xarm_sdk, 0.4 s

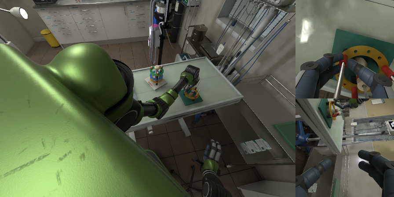R 408 -72 197, 90 40 -17, 16 7 99, 49, tips 0 -34 145, 12 33 146, -12 33 146. L 692 295 89, -8 5 -100, 97 -23 -8, 4, tips 0 12 145, 12 -11 147, -12 -8 146. Base. Head 52 57. Camera 76 56 812, 34 43 -84, 79 -62 0
right.set_servo_cartesian([407.9, -72.2, 197.4, 99.8, -0.3, 114.2])
right.set_gripper_position(332)
right.move_thumb(0.0, -33.6, 145.2)
right.move_index(11.5, 32.8, 146.4)
right.move_middle(-11.5, 32.8, 146.4)
left.set_servo_cartesian([692.2, 294.6, 88.7, -175.1, -1.7, 76.4])
left.set_gripper_position(28)
left.move_thumb(0.0, 11.8, 145.3)
left.move_index(11.5, -10.5, 147.1)
left.move_middle(-11.5, -8.2, 146.0)
base.move(0.0, 0.0, 0.0)
head.move(51.9, 56.6)

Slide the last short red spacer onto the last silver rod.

right.set_servo_cartesian([407.8, -72.1, 197.5, 99.8, -0.3, 114.2])
right.move_thumb(0.0, -33.8, 145.2)
right.move_index(11.5, 33.1, 146.4)
right.move_middle(-11.5, 33.1, 146.4)
left.set_servo_cartesian([692.2, 294.5, 88.7, -175.1, -1.7, 76.4])
left.set_gripper_position(51)
left.move_thumb(0.0, 14.3, 145.6)
left.move_index(11.5, -12.7, 147.2)
left.move_middle(-11.5, -10.6, 146.5)
base.move(0.0, -0.1, 0.0)
